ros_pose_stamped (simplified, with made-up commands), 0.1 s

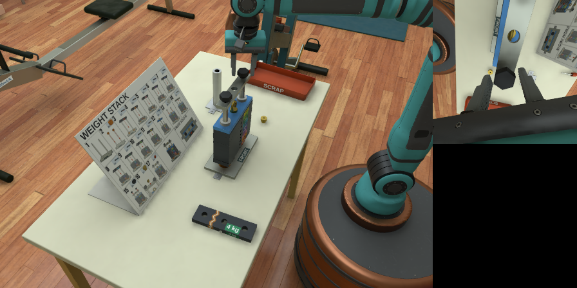R 342 479 297, 1 0 -100, 43 90 1, 44. Base. Camera -461 942 914, 64 -30 -71, -43 -90 0
pose: {position: {x: 0.3420, y: 0.4793, z: 0.2974}, orientation: {x: 0.221, y: 0.975, z: 0.003, w: 0.003}}
gripper: {position: 0.0442}
base: {forward: 0.0000, left: 0.0000, turn_left: 0.000}

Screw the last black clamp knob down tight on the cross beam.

pose: {position: {x: 0.3422, y: 0.4786, z: 0.2971}, orientation: {x: -0.083, y: 0.997, z: 0.002, w: 0.006}}
